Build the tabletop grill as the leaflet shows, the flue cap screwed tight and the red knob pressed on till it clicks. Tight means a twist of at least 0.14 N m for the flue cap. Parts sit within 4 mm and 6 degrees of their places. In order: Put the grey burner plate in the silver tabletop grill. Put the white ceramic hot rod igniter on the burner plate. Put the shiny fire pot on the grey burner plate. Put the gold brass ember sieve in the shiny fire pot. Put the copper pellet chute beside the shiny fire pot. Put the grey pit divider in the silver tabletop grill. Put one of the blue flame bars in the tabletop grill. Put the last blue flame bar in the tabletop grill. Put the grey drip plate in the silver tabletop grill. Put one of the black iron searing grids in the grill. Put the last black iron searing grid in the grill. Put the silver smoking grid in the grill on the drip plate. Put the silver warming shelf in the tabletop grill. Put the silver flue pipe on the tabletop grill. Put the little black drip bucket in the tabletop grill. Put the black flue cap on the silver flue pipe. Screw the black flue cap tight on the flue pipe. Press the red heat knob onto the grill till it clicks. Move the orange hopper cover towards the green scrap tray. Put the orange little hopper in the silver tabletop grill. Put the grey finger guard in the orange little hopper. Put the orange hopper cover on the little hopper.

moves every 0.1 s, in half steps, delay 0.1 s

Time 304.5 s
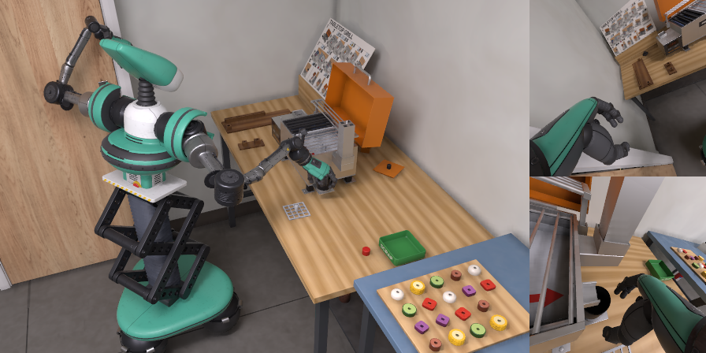C536 R549796638505598521595501470061t516509624i524585625m506585625r490540566l479539559e464750569 L347722768500600500419500441035t515478624i524428626m506428625r490459566l478461560e279739733

hold
hold
R501500502
hold
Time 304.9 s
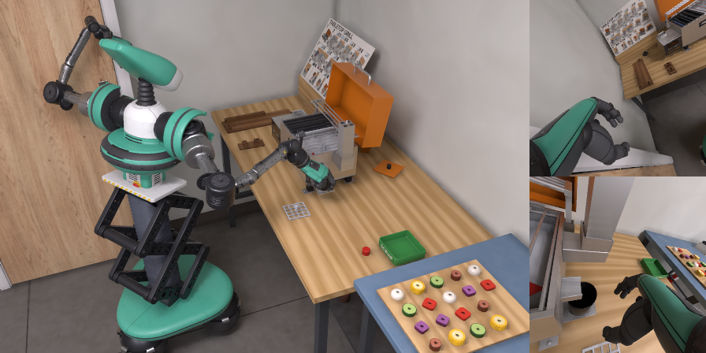C536 R548795634505598521595501470061t516509624i524585625m506585625r490540566l479539559e463750568 L347723768500600500419500441035t515478624i524428626m506428625r490459566l478461560e279739733

hold
R499476498t499503500i500497500m500497500
R500450500t499505500i500495500m500495500
R499422503e509496504
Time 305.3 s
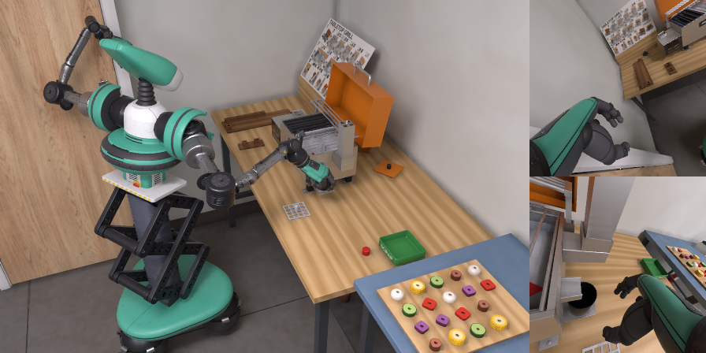C536 R548794634505598521595501470060t515509624i524584625m506584625r490540566l479539559e463749568 L347723768500600500419500441035t515478624i524428626m506428625r490459566l478461560e279739733

R498406505t500504500i500495500m500495500e514500506
R494406514t500504500i500495500m500495500e523498510
R493418529500498500500t500504500e533492515
R489438549497488499500t500499500i500499500m500500501e539490518
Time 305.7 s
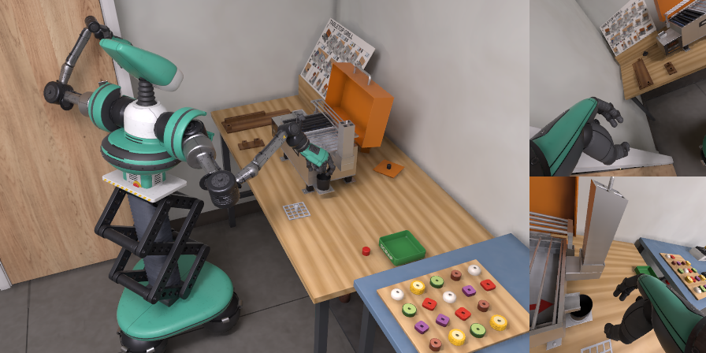C536 R547774636506598521595501470047t515515624i524577625m506577625r490540566l479539559e468748570 L347722768500600500419500441035t515478624i524428626m506428625r490459566l478461560e279739733

R484454565496478500500t500504500i500497500m500498500r500500499
R480472583495474498500t500502500i500499500m500499500r500501500
R476486596496472497500t501504499i500498499m500497499r500501500
R474494604496470497500t500501500i500501500m500500499r500500501
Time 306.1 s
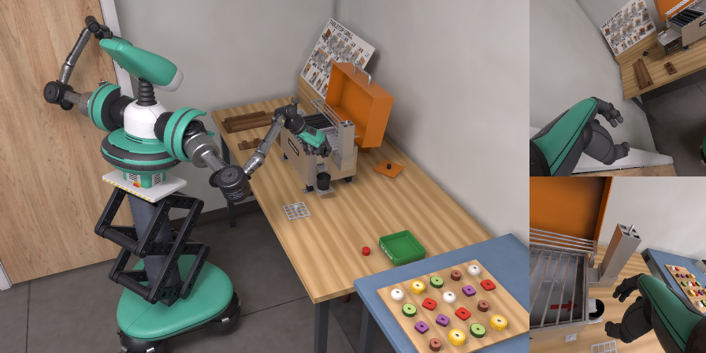C536 R543766651504598518599499485042t515518625i524575625m506575625r490540566l479539559e477745575 L347723768500600500419500441035t515478624i524428626m506428625r490459566l478461560e279739733

R473498607496470497500m500501500
R474500609497472499500
R474498609497472499500
R473498607496472497500
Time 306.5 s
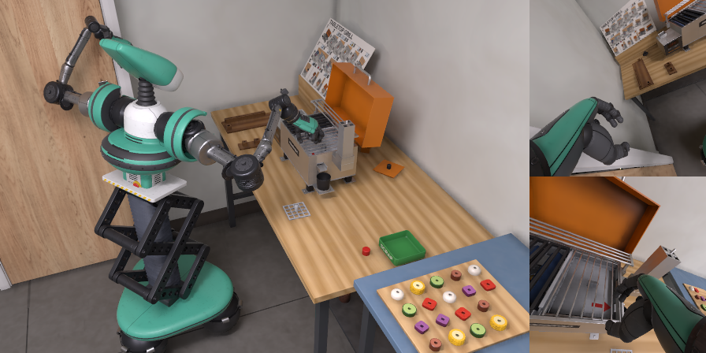C536 R537765673501599516600498506042t515519624i524576625m506576625r490540566l479539559e489740585 L347723768500600500419500441035t515478624i524428626m506428625r490459566l478461560e279739733

R471498608496472497500
R471498608496472497500
R474500609496470497500
R474498609498470496500
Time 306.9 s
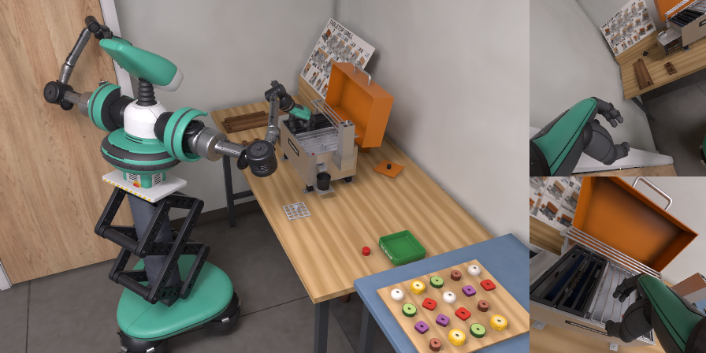C536 R531765695500599513597497526042t515519624i524576625m506576625r490540566l479539559e499736601 L347723768500600500419500441035t515478624i524428626m506428625r490459566l478461560e279739733

R473498607499472498500
R471498608497472499500e531478585
R471498608496470497500e523476587
R474496609497472495500e517476588
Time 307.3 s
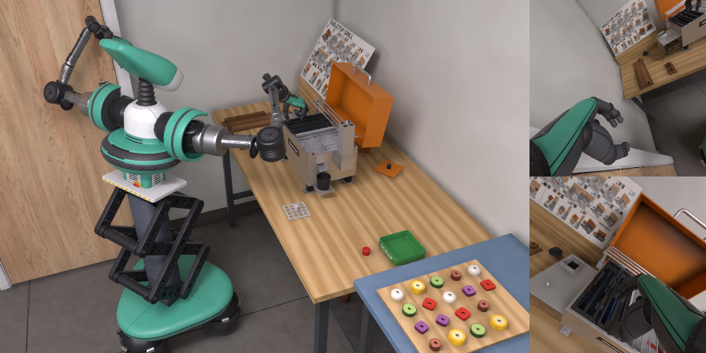C536 R526765715498599510590497543042t515519624i524576625m506576625r490540566l479539559e505733614 L347723768500600500419500441035t515478624i524428626m506428625r490459566l478461560e279739733

R473500607496472497500
R473500607496472497500
R473500607498470496500
R474498609498470496500
